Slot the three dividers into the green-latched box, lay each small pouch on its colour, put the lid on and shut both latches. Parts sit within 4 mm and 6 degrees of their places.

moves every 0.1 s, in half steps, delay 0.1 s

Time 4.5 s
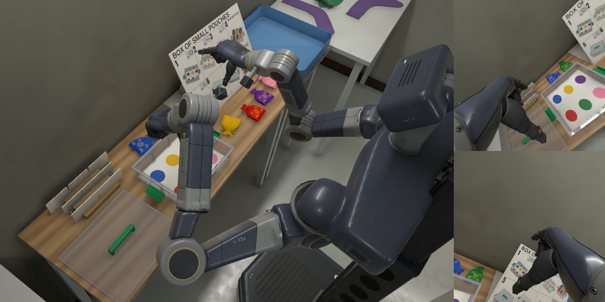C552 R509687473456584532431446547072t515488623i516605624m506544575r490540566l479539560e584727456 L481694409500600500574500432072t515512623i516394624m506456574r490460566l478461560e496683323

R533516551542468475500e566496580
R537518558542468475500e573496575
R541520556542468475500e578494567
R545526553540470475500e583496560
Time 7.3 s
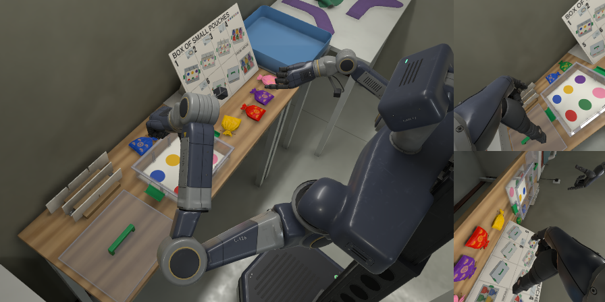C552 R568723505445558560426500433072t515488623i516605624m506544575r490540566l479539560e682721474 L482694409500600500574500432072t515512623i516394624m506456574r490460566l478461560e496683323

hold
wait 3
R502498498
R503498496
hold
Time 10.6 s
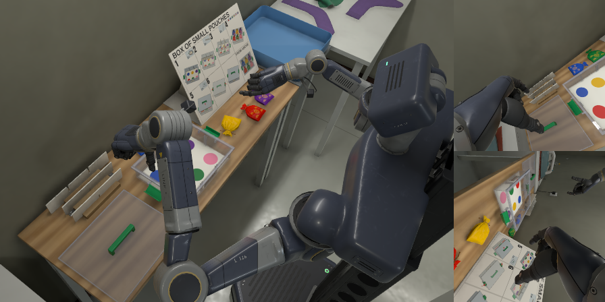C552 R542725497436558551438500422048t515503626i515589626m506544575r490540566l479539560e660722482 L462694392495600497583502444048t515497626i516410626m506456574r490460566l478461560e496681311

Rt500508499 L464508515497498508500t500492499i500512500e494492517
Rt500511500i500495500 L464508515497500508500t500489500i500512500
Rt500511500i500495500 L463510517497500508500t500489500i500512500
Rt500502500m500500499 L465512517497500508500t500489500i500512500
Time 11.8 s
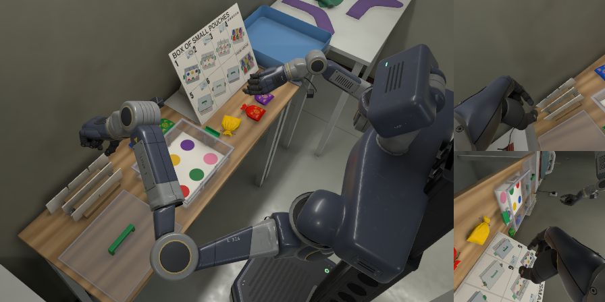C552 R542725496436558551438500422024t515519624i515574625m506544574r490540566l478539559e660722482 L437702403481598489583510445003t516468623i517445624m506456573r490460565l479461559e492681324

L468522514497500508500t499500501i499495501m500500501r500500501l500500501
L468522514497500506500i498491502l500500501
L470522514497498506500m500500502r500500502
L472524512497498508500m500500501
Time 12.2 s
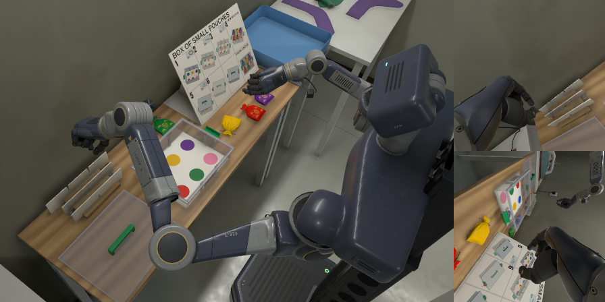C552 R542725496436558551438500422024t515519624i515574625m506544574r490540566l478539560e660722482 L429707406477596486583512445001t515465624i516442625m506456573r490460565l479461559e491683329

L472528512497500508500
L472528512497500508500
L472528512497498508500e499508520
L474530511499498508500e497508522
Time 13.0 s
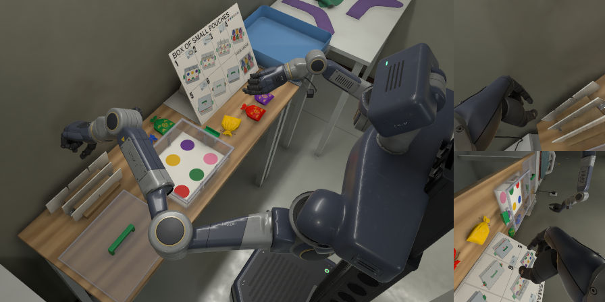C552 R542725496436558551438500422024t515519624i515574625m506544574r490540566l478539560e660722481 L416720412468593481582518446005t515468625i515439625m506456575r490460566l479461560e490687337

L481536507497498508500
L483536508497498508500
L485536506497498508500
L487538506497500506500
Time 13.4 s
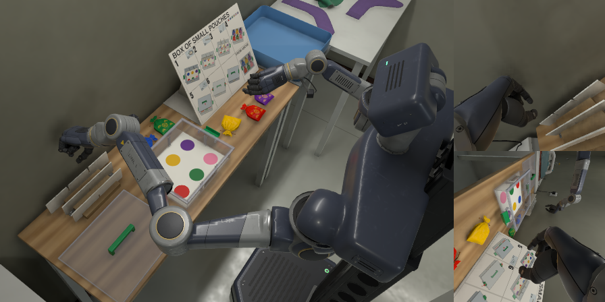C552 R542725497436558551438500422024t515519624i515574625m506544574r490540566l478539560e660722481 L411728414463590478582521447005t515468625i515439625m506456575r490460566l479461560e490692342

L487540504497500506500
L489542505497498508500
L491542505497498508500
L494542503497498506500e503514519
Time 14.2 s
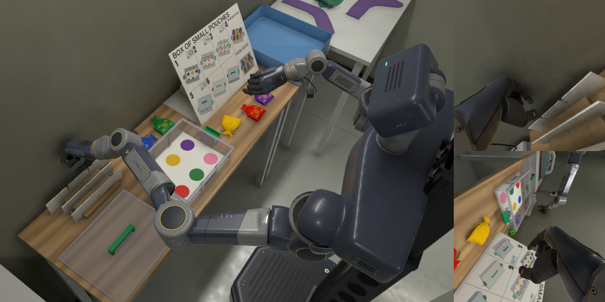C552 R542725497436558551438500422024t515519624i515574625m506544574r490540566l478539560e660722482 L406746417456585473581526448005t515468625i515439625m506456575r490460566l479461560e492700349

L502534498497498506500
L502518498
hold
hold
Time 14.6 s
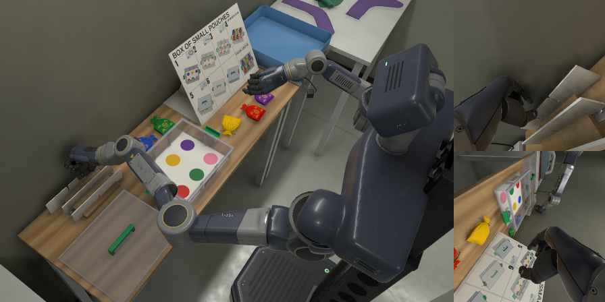C552 R542725497436558551438500422024t515519624i515574625m506544574r490540566l478539560e660722482 L406753417453583471581528448005t515468625i515439625m506456575r490460566l479461560e493704351

hold
hold
hold
L503498496
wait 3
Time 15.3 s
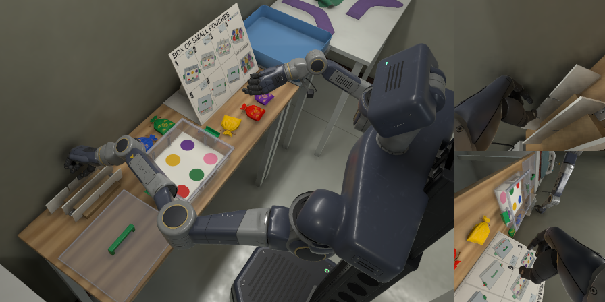C552 R542725497436558551438500422024t515519624i515574625m506544574r490540566l478539560e660722482 L406753417453583471581528448005t515468625i515439625m506456575r490460566l479461560e493704351

L502508498
L502518498
L502520498
L500518498
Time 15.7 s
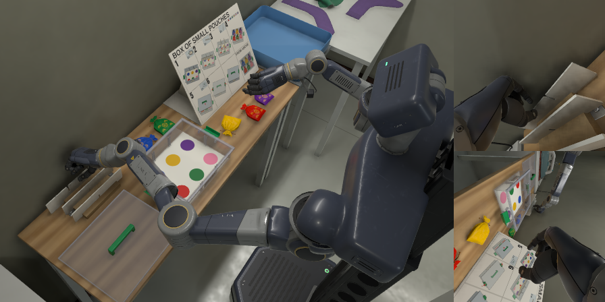C552 R542725497436558551438500422024t515519624i515574625m506544574r490540566l478539560e660722482 L406756417453583471581527448005t515468625i515439625m506456575r490460566l479461560e493705351

L500518498
L502516498
L502508498
hold
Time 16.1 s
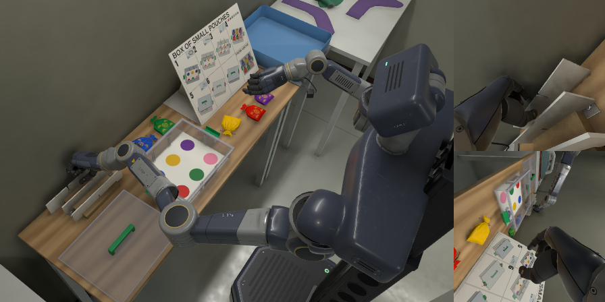C552 R542725497436558551438500422024t515519624i515574625m506544574r490540566l478539560e660722482 L406760417453583471581527448005t515468625i515439625m506456575r490460566l479461560e494707352

hold
Lt500494500i500503501
Li500504501
Lt500494500i500505500
Lt500494500i501508500
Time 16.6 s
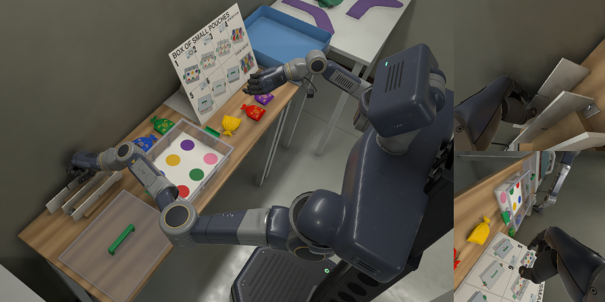C552 R542725497436558551438500422024t515519624i515574625m506544574r490540566l478539560e660722482 L406760416453583471581528448000t515463625i516442626m506456574r490460566l479461560e494707352

Lt500495500i501507499
Lt501497499i501504499
Lt501493497i501507497m500500498r500500499l500500499
Lt502489496i502510496m500500497r500500497l501500497
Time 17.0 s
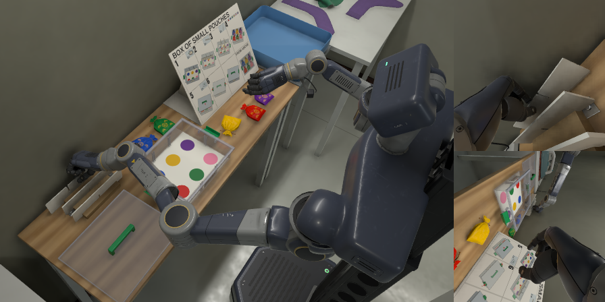C552 R542725497436558551438500422024t515519624i515574625m506544574r490540566l478539560e660722482 L406760416453583471581528448000t515461625i516446626m506456574r490460566l479461560e494707352

Lt501489496m500500497
L502494498m500500497r500500497l501499497
L502478498m500500497r500500497l501500497
L502456498i501510496m500500497e493474493
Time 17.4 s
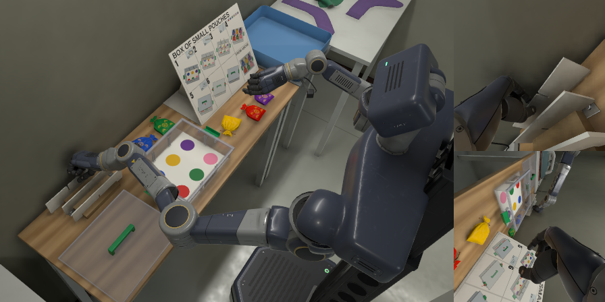C552 R542725497436558551438500422024t515519624i515574625m506544574r490540566l478539560e660722482 L406759416453583471581527448000t515460624i517446626m506456571r490460562l479460556e494707352

L502436498m500500497r500500497l500500498
L508426499
L539432509501500496500m500500497r500499497l500500498
L570446518499500496500
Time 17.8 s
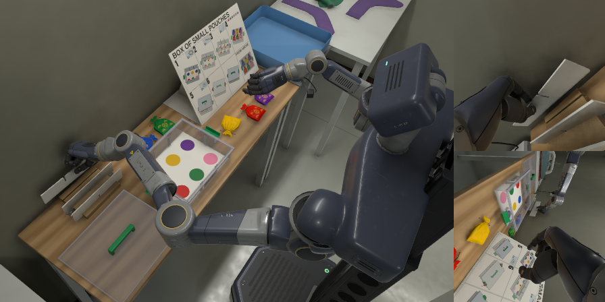C552 R542725497436558551438500422024t515519624i515574625m506544574r490540566l478539560e660722481 L408745417453583471581528448000t515460624i516447625m506456567r490460559l479460554e492701350

L591464525499500496500m500500497l500499498e495482491
L603480528499498494500
L607490529499498494500m500499498r500499499
L607494531499500494500
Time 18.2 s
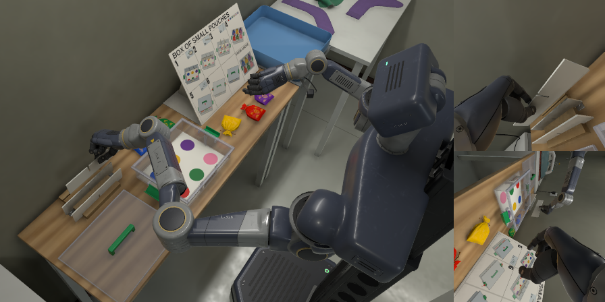C552 R542725496436558551438500422024t515519624i515574625m506544574r490540566l478539560e660722481 L428739423456585470582524448000t515460624i516447625m506456564r490459557l478460552e491697346

L607496531497498494500i502509497m500499499r499499499l500499499
L609496531497498494500e504498533
L611498531499498494500e505496539
L609498529499498494500r500498499
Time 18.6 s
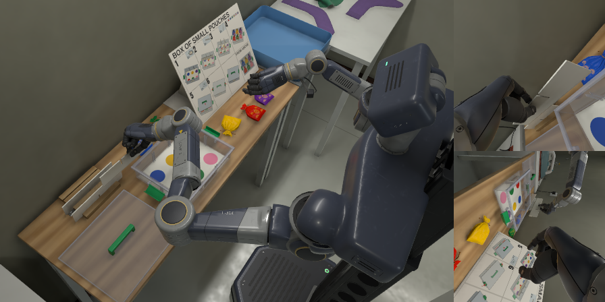C552 R542725497436558551438500422024t515519624i515574625m506544574r490540566l478539560e660722482 L451738429459586469583521448000t515460624i517447625m506455563r490458556l478459551e491698351

L607500529499498492500
L607500531499498492500
L603502528e516502557
L595504525499500496500
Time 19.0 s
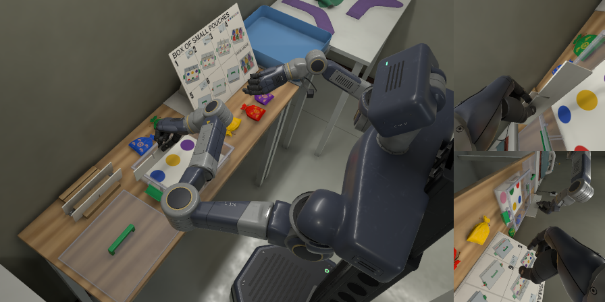C552 R542725497436558551438500422024t515519624i515574625m506544574r490540566l478539560e660722482 L475738436464588469584517449000t515460624i517447625m506455563r490457555l478458551e494699360

L574504520499500496500
L551506513499498496500
L526504504
hold
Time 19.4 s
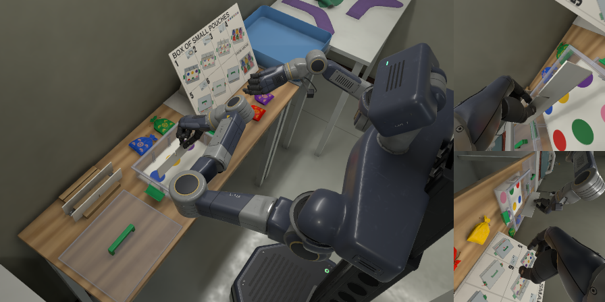C552 R542725497436558551438500422024t515519624i515574625m506544574r490540566l478539560e660722482 L489739440466588468585514449000t515460624i517447625m506455563r490457555l478459551e497700370

hold
hold
L500502498504498503500
L501506496505496507500
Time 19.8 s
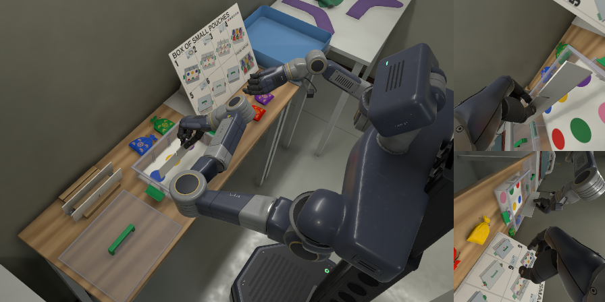C552 R542725497436558551438500422024t515519624i515574625m506544574r490540566l478539560e660722482 L489739440466588468585514450000t515460624i517447625m506455563r490457555l478459551e498701371

L499508494505494507500
L499508494505494507500
L499510496503496505500
L501512496t502490497
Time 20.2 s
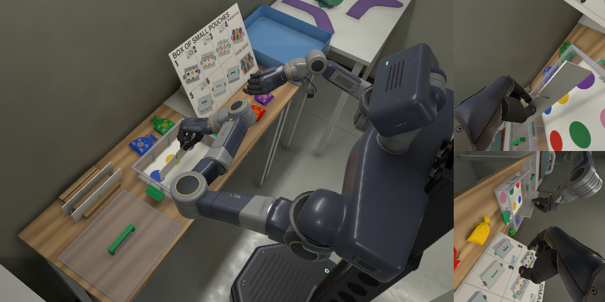C552 R542725497436558551438500422024t515519624i515574625m506544574r490540566l478539560e660722482 L489741439463588470586520454000t515460624i517447625m506455563r490457555l478459551e498702371

L501512496
L501510496
L499508496
L499506496500500502500
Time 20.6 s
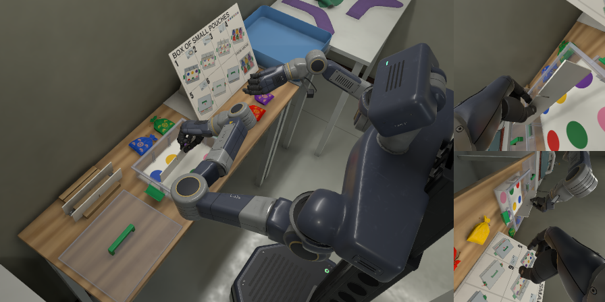C552 R542725497436558551438500422024t515519624i515574625m506544574r490540566l478539560e660722482 L489744439463588470586520454000t516460624i517447625m506455563r490457555l478459551e499704370

L501506496497500504500
L502506498495500503500
L502508500494500503500
L502508500494500503500
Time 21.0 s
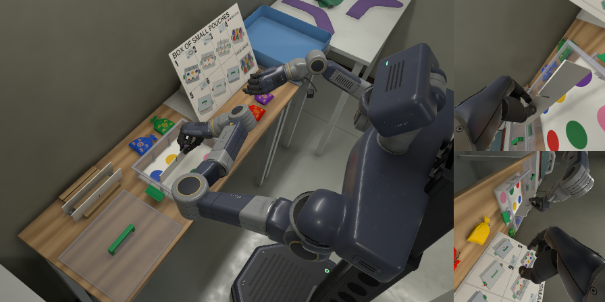C552 R542725497436558551438500422024t515519624i515574625m506544574r490540566l478539560e660722482 L489746439461586467586521453000t516460624i517447625m506455563r490457555l478459551e499704371

hold
hold
hold
hold
L502500498500502500500
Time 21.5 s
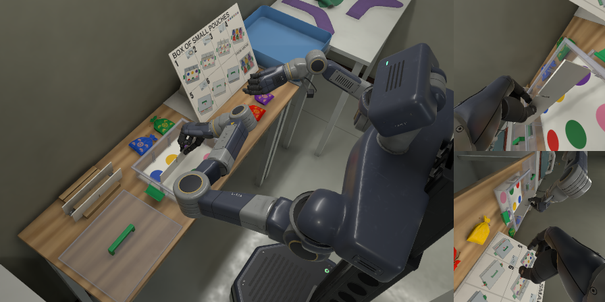C552 R542725497436558551438500422024t515519624i515574625m506544574r490540566l478539560e660722482 L489747439460585465586521453000t516460624i517447625m506455563r490457555l478459551e500705372

L502500498500504500500
L502498498
hold
hold
hold
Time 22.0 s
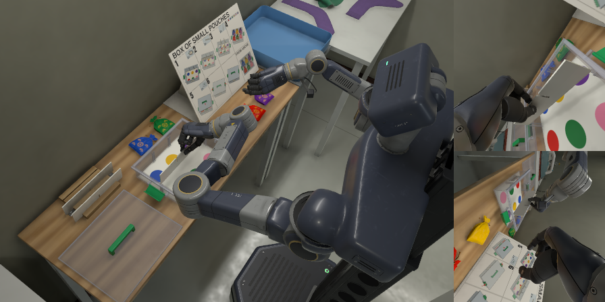C552 R542725497436558551438500422024t515519624i515574625m506544574r490540566l478539560e660722482 L489747439460585466585521451000t516460624i517447625m506455563r490457555l478459551e500705372

L500506498e500496502
L500514498
L500518498
L501522496
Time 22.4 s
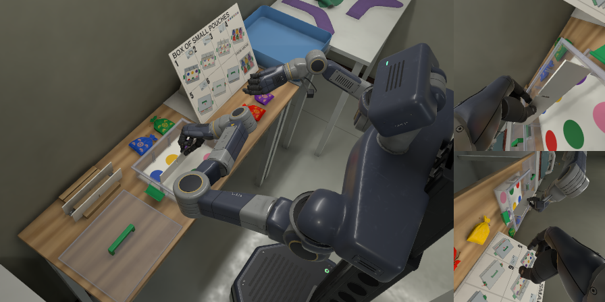C552 R542725497436558551438500422024t515519624i515574625m506544574r490540566l478539560e660722482 L489749439460585466585521451000t516460624i517447625m506455563r490457555l478459551e500704372

L501528496
L500534498
L500532498
L500528498
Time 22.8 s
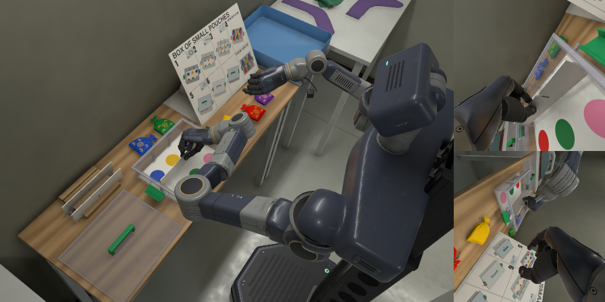C552 R542725497436558551438500422024t515519624i515574625m506544574r490540566l478539560e660722482 L489755439460585466585521451000t516460625i517447625m506455563r490457555l478459551e501708372

L500522498
L503516496t501492497i500507498
L501508496t500497499i500502499
Lt500501500i500499500
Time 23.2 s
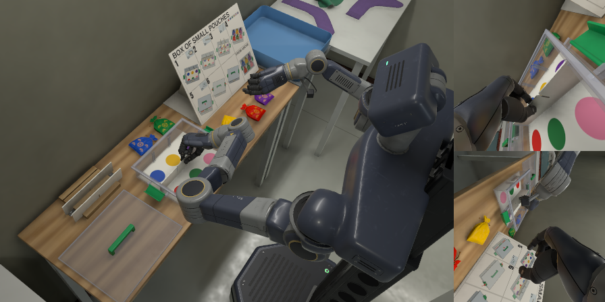C552 R542725497436558551438500422024t515519624i515574625m506544574r490540566l478539560e660722482 L489760439460585466585521451000t516460624i517446626m506455563r490457555l478459551e502710372

Lt501502500i501498500
Lt500504500i500497500
Lt501505500i500496500
Lt500506500i499494500m500502503r500502504l500501504
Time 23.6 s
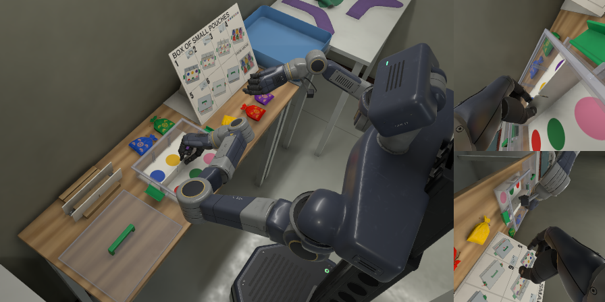C552 R542725497436558551438500422024t515519624i515574625m506544574r490540566l478539560e660722482 L489760439460585466585521451000t516463624i517444626m506455563r490457555l478459551e502711372

Li499496500m500501503l500501503
Lt499502500m500501507r500502507l501502506
Li499499500m500500504l500500503
Lr500500502l500500503
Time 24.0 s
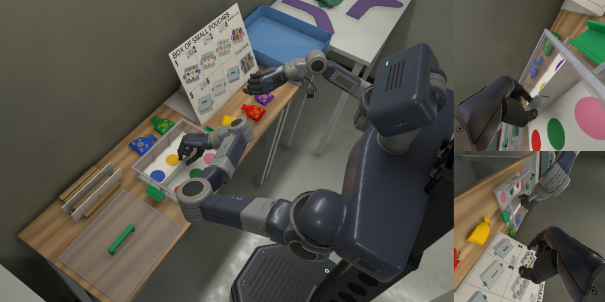C552 R542725497436558551438500422024t515519624i515574625m506544574r490540566l478539560e660722482 L489760439460585466585521451005t515468624i516439626m506456568r490459561l478460555e502711372

Lm500500502r500500502l500500502
Lm500499503r500500502
Lm500500502r500501503
Lm500500502r500500502l501500501
R500496498 L500494498m500500502
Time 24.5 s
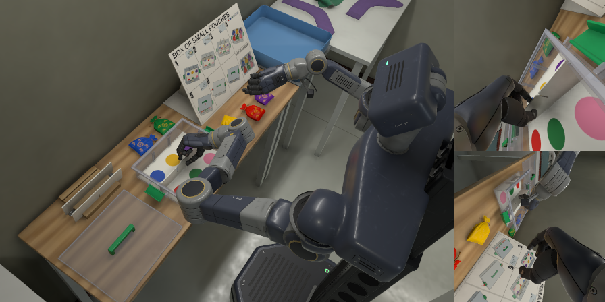C552 R542725497436558551438500422024t515519624i515574625m506544574r490540566l478539560e660722482 L489760439460585466585521451005t515468625i516438626m506456572r490459565l478460558e502711372

R500478498 L500478498r500500501e495484503
R500456498 L500456498m500500502l500501501e491472505
R503434496 L501432496
R503424496e487446535 L503412496
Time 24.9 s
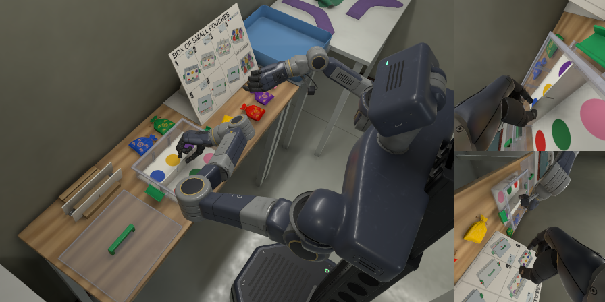C552 R542720497436558551438500422024t515519624i515574625m506544574r490540566l478539560e659719484 L489755439460585466585521451005t515468625i516438626m506456574r490460566l479461559e501708372

R501436496 L500400498
R500456498 L500396498
R500478498 L500394498e494444511
L500394498e496440512
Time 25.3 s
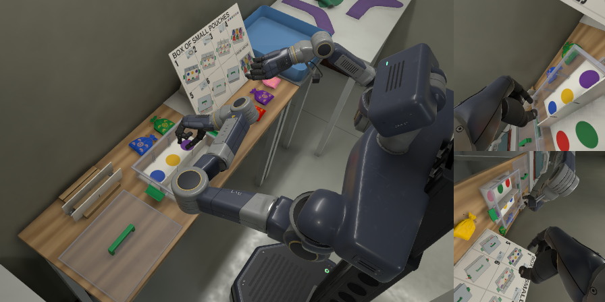C552 R543707497436558551438500422024t515519624i515574625m506544574r490540566l478539560e658711489 L489735439460585466585521451005t515468625i516438626m506456575r490460566l478461560e498699373

R501498496 L503396496e499442510
L503406496e499448506
L501428496e501456504
R500498498 L498450498e502462502
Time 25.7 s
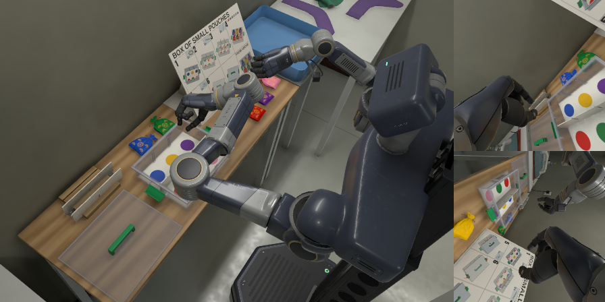C552 R542707497436558551438500422024t515519624i515574625m506544574r490540566l478539560e657710490 L489713439460585466585521451005t515468625i516438626m506456575r490460566l478461560e498686374

L498474498e502478502
Le502490502
hold
hold
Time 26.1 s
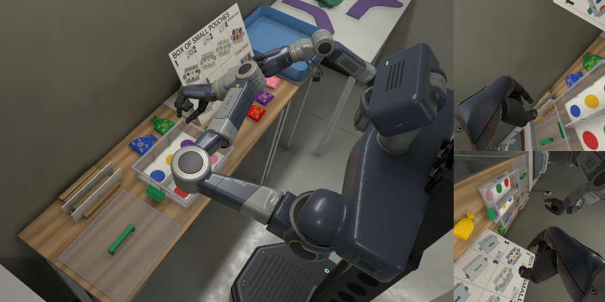C552 R542707497436558551438500422024t515519624i515574625m506544574r490540566l478539560e657710490 L489706439460585466585521451005t515468625i516438626m506456575r490460566l478461560e498680375

hold
hold
R501498496
L501500496
hold
R501498496
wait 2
R501502496 L501502496
R501512496e498512502 L501514496e500516502
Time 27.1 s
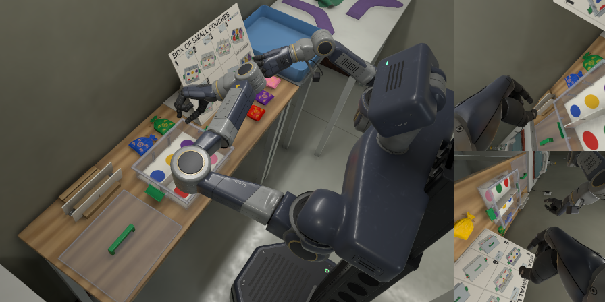C552 R542707497436558551438500422024t515519624i515574625m506544574r490540566l478539560e657710490 L489706439460585466585521451005t515468625i516438626m506456575r490460566l478461560e498680374

R500528498e498526502 L501528496e500532502
R500540498e498540500 L500540498e500542502
R500550498e499548496 L500550498e500546500
R501546496e500546498 L500546498e500544500
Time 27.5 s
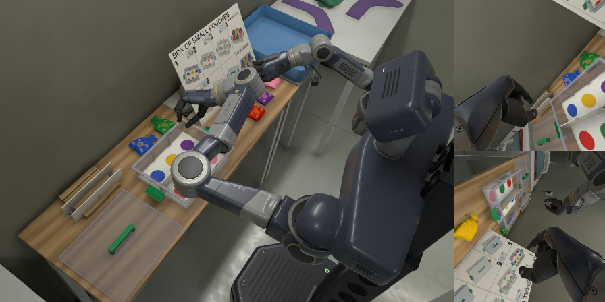C552 R542712497436558551438500422024t515519624i515574625m506544574r490540566l478539560e658716489 L489712439460585466585521451005t515468625i516438626m506456575r490460566l478461560e498686374

R501538496e498540502 L501538496e500540500
R502534498e497538504 L501534496e500540502
R502542498e498542502 L501542496e500544502
R500544498e498544502 L500544498e500544502
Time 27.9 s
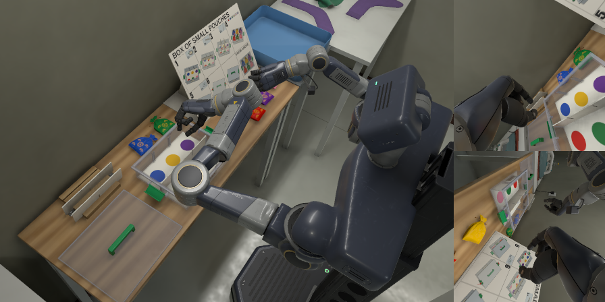C552 R542722496436558551438500422024t515519624i515574625m506544574r490540566l478539560e658725489 L489722439460585466585521451005t515468625i516438626m506456575r490460566l478461560e498696374

R501542496e498544502 L500542498e500544502
R501540496e498542502 L501540496e500544502
R500534498e497538504 L501536496e500540502
R500524498e495528505 L501524496e502530502
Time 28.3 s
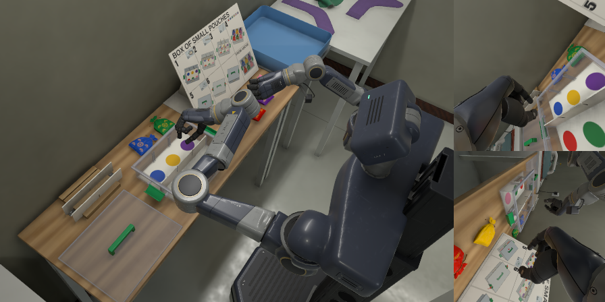C552 R542732496436558551438500422024t515519624i515574625m506544574r490540566l478539560e658735489 L489732439460585466585521452005t515468625i516438626m506456575r490460566l478461560e498706374

hold
L502500498
hold
hold
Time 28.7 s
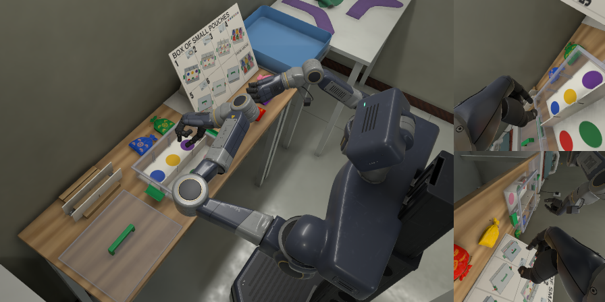C552 R542735497436558551438500422024t515519624i515574625m506544574r490540566l478539560e657738490 L489735439460585466585521452005t515468625i516438626m506456575r490460566l478461560e498709374

hold
R500486498 L482496487e494486485
R501472496 L461490478500500498500e487466464
R501460494502500500500 L438492465e482458443
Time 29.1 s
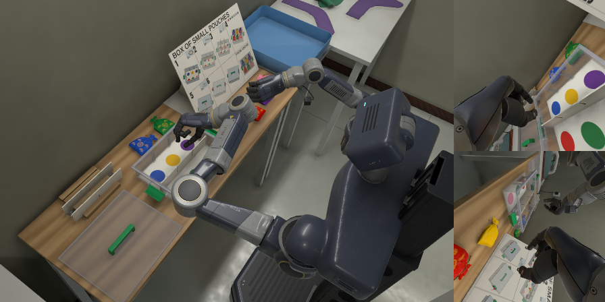C552 R542733497436558551438499422024t515519624i515574625m506544574r490540566l478539560e657738490 L486734438460585466585521451005t515468625i516438626m506456575r490460566l478461560e497708373

R501456496 L421498457498502498500e479474433
R500464498 L412506452e479496431
R500478498 L410510451498502498500e482506429
L408514451498504498500
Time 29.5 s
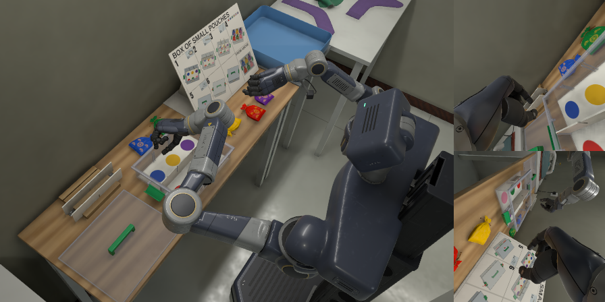C552 R542726496436557551438500422024t515519624i515574625m506544574r490540566l478539560e656732493 L469735429461585465585519450005t515468625i516438626m506456575r490460566l478461560e493702360

L408516453
L410520453500502498500
L412524454500502498500
L412528452500502498500
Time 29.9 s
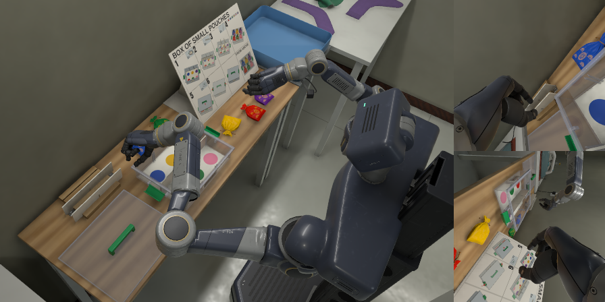C552 R542725496436557551438500422024t515519624i515574625m506544574r490540566l478539560e656732493 L448739420462586465584516449005t515468625i516438626m506456575r490460566l478461560e490706346

L413534454498502498500
L423544459
L436550465500502500500
L459546476500502500500
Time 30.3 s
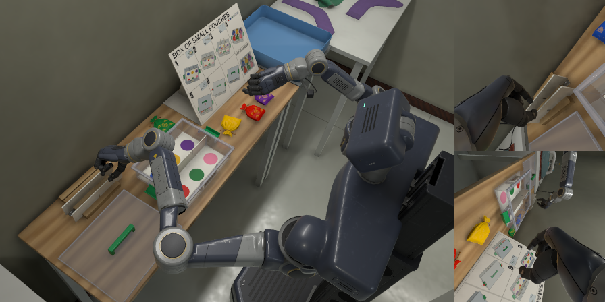C552 R542725496436557551438500422024t515519624i515574625m506544574r490540566l478539560e656732493 L430748411463586464584514447005t515468625i516438626m506456575r490460566l478461560e490712339

L480536487500502500500
R502498498 L493520495
hold
hold
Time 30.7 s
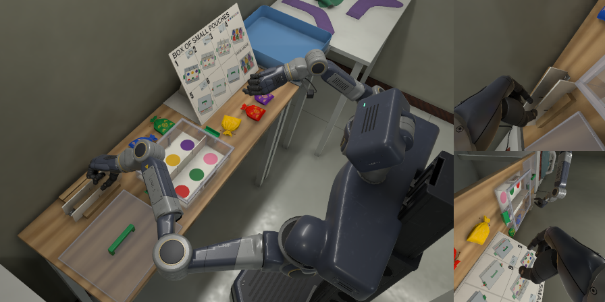C552 R542725496436557551438500422024t515519624i515574625m506544574r490540566l478539560e656732493 L425754408463586464583514446005t515468625i516438626m506456575r490460566l478461560e490717337

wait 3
L504498501
hold
L502498500
hold
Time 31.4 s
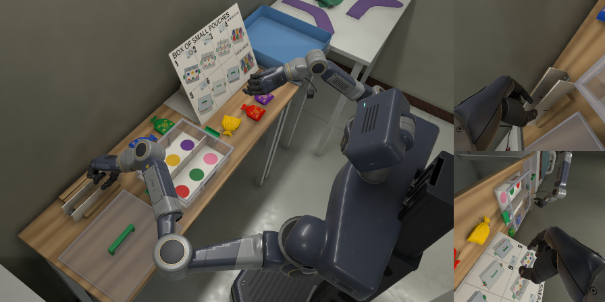C552 R542725496436557551438500422024t515519624i515574625m506544574r490540566l478539560e656732493 L426754409463586465583514447005t515468625i516438626m506456575r490460566l478461560e490717337

hold
L500508498
L500518498e500500502
L500522498e499502504
L500518498e499508504
